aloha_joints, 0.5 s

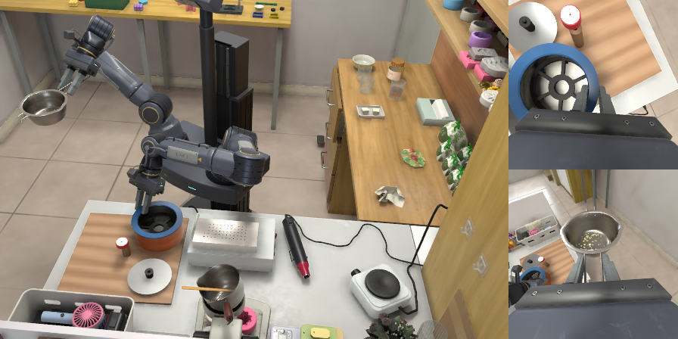R joints 67 32 138 97 104 -93 48, 417 -220 413, 79 1 -61, 1 -100 0, 33. L joints 28 54 80 115 -88 82 -101, 458 80 88, 42 -1 -91, -3 -100 0, 20. Torso joints 359. Base. Camera 1174 931 1165, -66 -39 -65, -54 84 3
[0.484, 0.941, 1.400, 2.005, -1.532, 1.439, -1.765, 0.18, 1.177, 0.552, 2.401, 1.700, 1.816, -1.630, 0.836, 0.30, 0.359, 0.000, 0.000, 0.000]

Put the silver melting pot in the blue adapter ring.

[0.486, 0.942, 1.397, 2.008, -1.535, 1.436, -1.764, 0.31, 1.178, 0.553, 2.403, 1.702, 1.814, -1.629, 0.837, 0.21, 0.359, 0.000, 0.000, 0.000]
